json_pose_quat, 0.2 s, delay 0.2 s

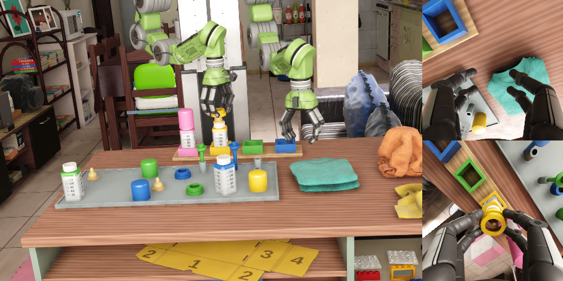R 386 25 156, 0 0 -100, 74 -67 0, 32, tips 19 -23 146, 18 25 146, -18 26 146, -18 -24 146. L 552 280 99, 0 0 -100, 50 86 0, 57, tips 18 37 147, 18 -36 147, -18 -36 147, -18 36 147. Base. Camera 2099 88 594, -95 -5 -30, -3 100 -8
{"right": {"position": [0.386, 0.025, 0.156], "rotation": [0.002, 0.914, 0.407, 0.000], "gripper": 0.032, "thumb": [0.019, -0.023, 0.146], "index": [0.018, 0.025, 0.146], "middle": [-0.018, 0.026, 0.146], "ring": [-0.018, -0.024, 0.146]}, "left": {"position": [0.552, 0.280, 0.099], "rotation": [0.001, 0.260, 0.966, -0.001], "gripper": 0.057, "thumb": [0.018, 0.037, 0.147], "index": [0.018, -0.036, 0.147], "middle": [-0.018, -0.036, 0.147], "ring": [-0.018, 0.036, 0.147]}, "base": [0.000, 0.000, 0.000]}

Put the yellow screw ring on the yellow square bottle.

{"right": {"position": [0.385, 0.025, 0.125], "rotation": [0.003, 0.917, 0.399, 0.000], "gripper": 0.017, "thumb": [0.018, -0.009, 0.142], "index": [0.019, 0.004, 0.139], "middle": [-0.017, 0.005, 0.139], "ring": [-0.017, -0.005, 0.139]}, "left": {"thumb": [0.018, 0.037, 0.146]}}
